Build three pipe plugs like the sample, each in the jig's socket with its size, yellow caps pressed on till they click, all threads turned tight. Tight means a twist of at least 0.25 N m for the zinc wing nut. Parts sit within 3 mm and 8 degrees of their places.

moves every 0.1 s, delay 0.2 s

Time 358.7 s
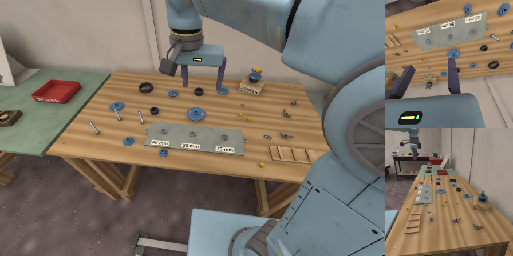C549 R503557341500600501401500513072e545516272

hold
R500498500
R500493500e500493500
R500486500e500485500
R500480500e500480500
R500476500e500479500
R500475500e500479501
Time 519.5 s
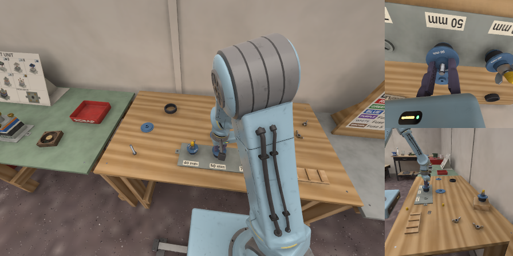C549 R533648351500600500402500481023e526530305

R500501500
hold
hold
R500500500500500500512
hold
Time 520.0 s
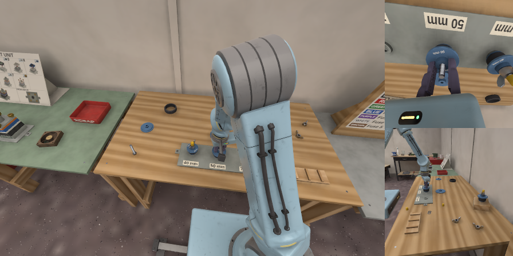C549 R533649351500600500402500481023e526531305

hold
hold
R500498500
R498492499
R498482499
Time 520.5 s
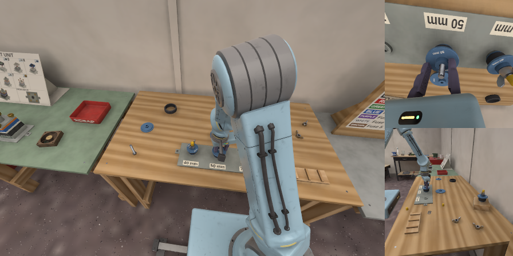C549 R533649351500600500402500481036e526531305

R501470500500501500500
R513470501500509500496
R533483501499522500500
R549499502499532500500
R557508502500538500500
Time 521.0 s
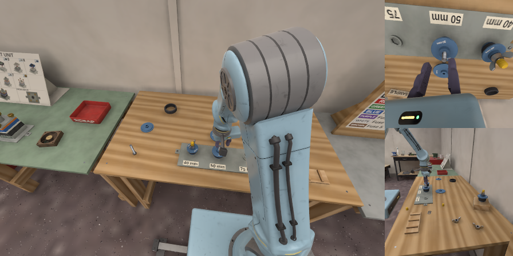C549 R536637351500600501400500491034e530525297

R559512501500539499500e508509523
R560513501500539499500e509513528
R559513502500539500500e513515530
R560513501500540500500
R560514501500540500500
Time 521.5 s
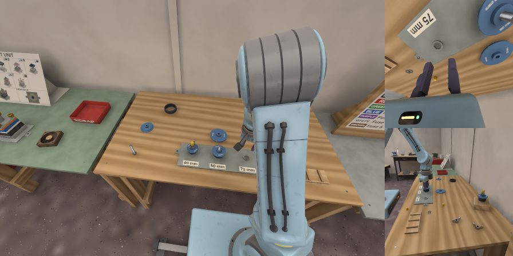C549 R568642351500600500419500559032e537531310

R560514502500539500500
R558513502500538500500
R556513501499537500500
R545514501500530499500
R526516501500517499500
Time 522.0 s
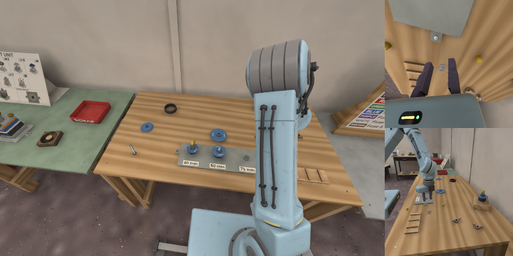C549 R600649352499600500480500598032e549543328

R510513500500507500500
R503507500
hold
hold
hold
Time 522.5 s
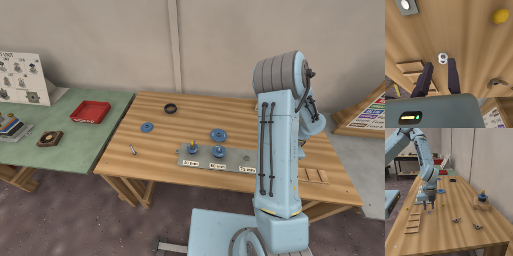C549 R611655352500600500504500600032e554548333

R500501500500503498500
R500502500499508497500
R500505500498514495500e483512510
R501506501498518493500e477517513
R501506501499517493500e478517512
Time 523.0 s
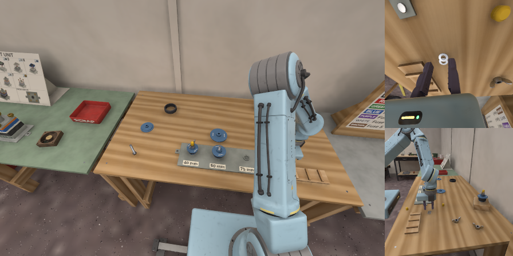C549 R610656352504600498515501599032e550551336

R501506500499514494500
R502508499499508496500
R501509499
R500506498
R499502497500500500468
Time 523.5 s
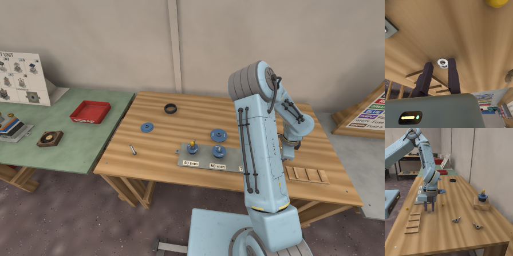C549 R611660352512599495535500594032e543558341

hold
hold
hold
hold
hold
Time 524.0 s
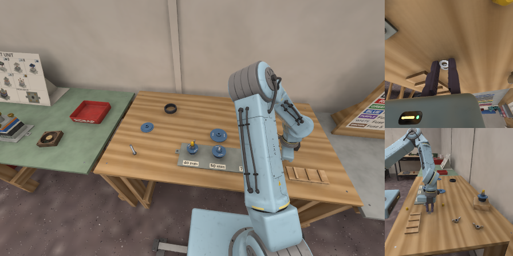C549 R611660352513599495535500594018e543558340

hold
hold
R499494499
R496487500500497501500
R480482500500487501500
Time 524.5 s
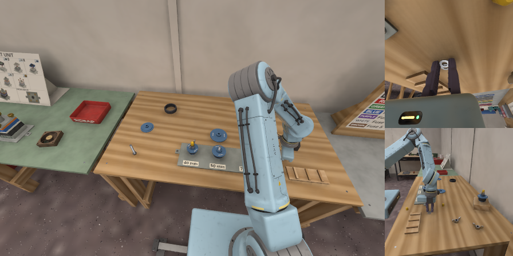C549 R611659351512599495535500594017e542557340

R462482501499477502500
R449483501499469502500
R445485501499466503500
R443485501498465503500
R443485501498466503500e479478465
